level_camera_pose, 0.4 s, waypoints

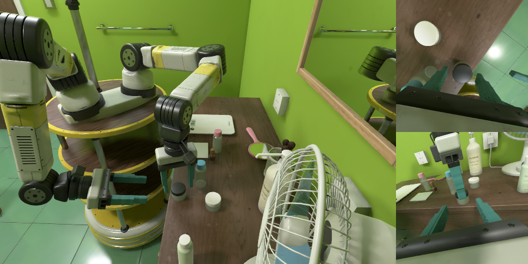R -165 513 441, 93 29 21, 22 0 -97, 68. L -59 521 466, 0 100 0, -96 0 -29, 67. Camera 573, 0 56 83, 100 -1 0
R459628360593529521522500403068 L485630366500600500404500471067

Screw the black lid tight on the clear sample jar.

R447618358593529522523500403068 L483613371507598483404502471067
